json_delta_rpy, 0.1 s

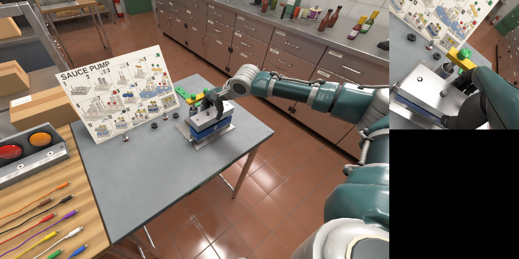R 575 -304 975, -2 1 -100, 97 22 -1, 50, tips 15 15 125, 21 79 126, 4 80 126, -12 80 121, -28 75 109. Base. Head -23 49. Camera 127 -36 1468, 61 -25 -75, -39 -92 0

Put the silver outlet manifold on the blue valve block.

{"arm": {"position": {"x": 0.1, "y": 0.1, "z": -2.6}, "grip": 0.36}}
